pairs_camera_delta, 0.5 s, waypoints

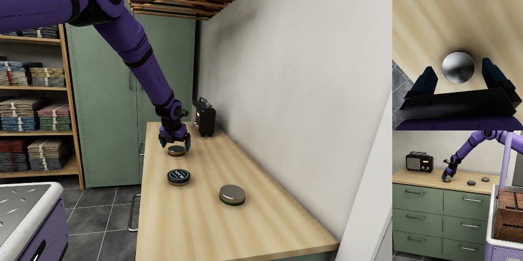R -84 59 861, 7 73 68, 96 13 -24, 94. Camera 360, 5 -95 -30

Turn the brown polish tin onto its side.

position x=+2 y=+16 z=+15 rotation rx=+0.0 ry=+0.0 rz=-0.1
